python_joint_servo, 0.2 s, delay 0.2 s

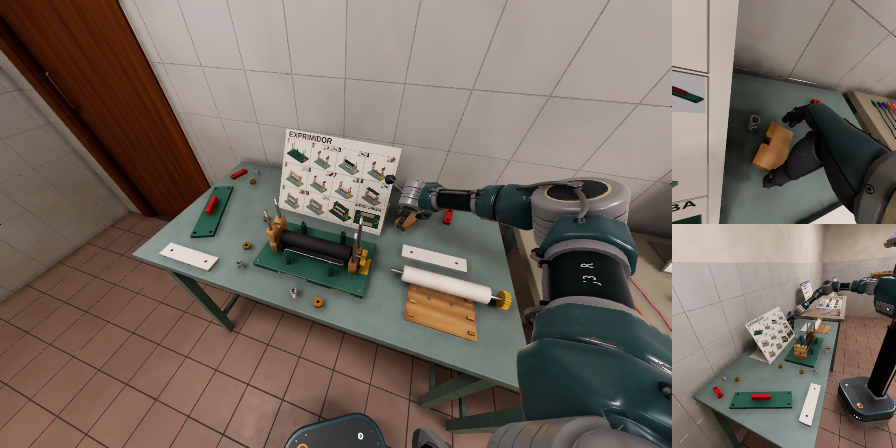R joints 90 50 -121 75 53 -56 114, 656 -399 36, 16 7 -98, 47 -88 2, 92, tips 15 -7 125, 24 100 125, 6 100 125, -10 40 66, -21 39 59. Torso joints 692. Base. Head -11 46. Camera 133 -21 614, 68 -14 -72, -20 -98 0
arm.servo_j([1.572, 0.865, -2.112, 1.303, 0.917, -0.983, 1.982])
arm.gripper.move(0.092)
arm.move_thumb(0.015, -0.007, 0.125)
arm.move_index(0.024, 0.100, 0.125)
arm.move_middle(0.006, 0.100, 0.125)
arm.move_ring(-0.010, 0.040, 0.066)
arm.move_little(-0.021, 0.039, 0.059)
torso.move(0.692)
base.move(0.000, 0.000, 0.000)
head.move(-0.199, 0.800)

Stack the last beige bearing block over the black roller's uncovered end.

arm.servo_j([1.561, 0.841, -2.142, 1.276, 0.918, -0.953, 2.007])
arm.gripper.move(0.091)
arm.move_index(0.024, 0.100, 0.126)
arm.move_little(-0.021, 0.039, 0.060)
